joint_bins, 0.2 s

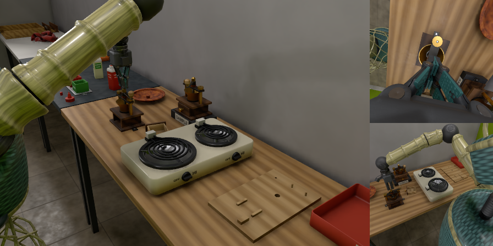R joints 120 3 64 91 122 68 -10, 683 213 195, 0 1 -100, 99 -10 0, 0. Torso joints 629. Base. Camera 22 -1004 667, 57 69 -44, 77 -64 -1

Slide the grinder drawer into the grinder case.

128 128 128 128 128 128 128 1 128 128 128 128
